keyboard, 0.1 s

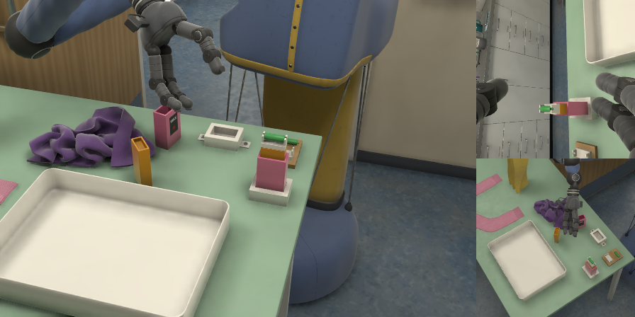R -68 556 980, 50 55 -67, -58 79 21, 95, tips 0 -65 177, 15 53 178, -15 53 178. Camera 803, 1 60 80, 100 -2 0

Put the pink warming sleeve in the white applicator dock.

> s1 i4 e4 l1 x19 thumb 0 3 0 index 0 -4 0 middle 0 -4 0
